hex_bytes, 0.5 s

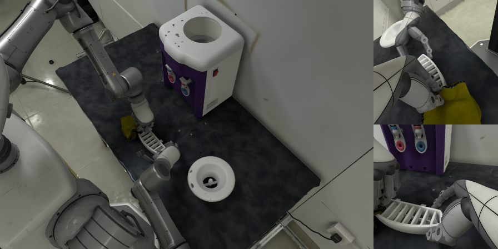R -92 1058 518, -36 82 44, 77 0 64, 39, tips 14 22 134, 24 77 136, 7 77 135, -12 71 131. L -186 1031 614, -21 97 9, -62 -21 75, 1, tips 16 -37 135, 26 -53 135, 9 -54 137, -11 -51 131. Base. Camera 1088, 1 85 52, 100 -1 0

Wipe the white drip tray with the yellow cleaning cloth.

800800800800800800C5980080080080080080080080080080080080081B7BF80E800800800FFF800800800800800800800800800800800800800800800
